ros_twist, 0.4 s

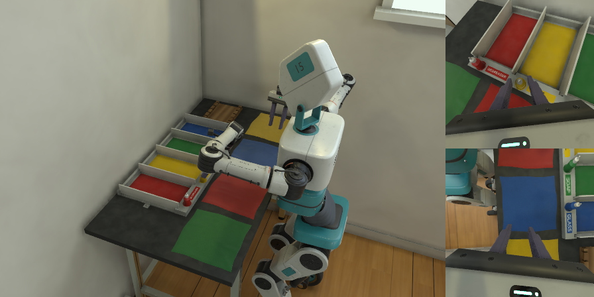R 272 -343 970, 5 26 -97, 98 -18 0, 46. L 490 62 899, 46 30 -84, 55 -84 0, 43. Base. Camera -115 1294 2058, 31 -74 -60, -92 -39 1

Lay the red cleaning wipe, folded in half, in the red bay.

right_twist: {linear: {x: 0.000, y: 0.000, z: 0.000}, angular: {x: 0.00, y: 0.00, z: 0.00}}
right_gripper: {position: 0.046}
left_twist: {linear: {x: -0.034, y: 0.001, z: 0.152}, angular: {x: -0.01, y: 0.01, z: -0.13}}
left_gripper: {position: 0.043}
cmd_vel: {linear: {x: 0.000, y: 0.000}, angular: {z: 0.000}}
